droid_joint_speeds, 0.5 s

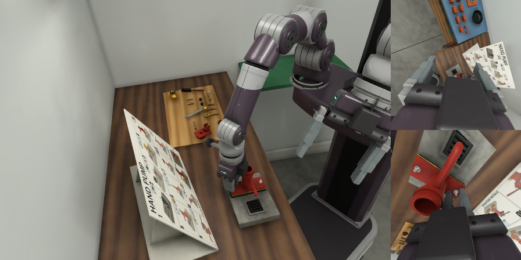R joints -7 37 30 79 1 34 -102, 494 -134 62, 0 0 -100, 95 31 0, 20. L joints -6 10 -5 103 0 41 36, 518 142 402, 51 -5 -86, 42 -86 30, 94. Torso joints 693. Base. Camera 909 292 815, -43 -62 -66, -78 63 -8

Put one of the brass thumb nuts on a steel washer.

[0.32, -0.33, 0.09, 0.32, 0.00, -0.05, 0.32, 0.79, 0.00, 0.00, 0.00, 0.00, 0.00, 0.00, 0.00, 0.00, 0.000, 0.000, 0.000, 0.000]
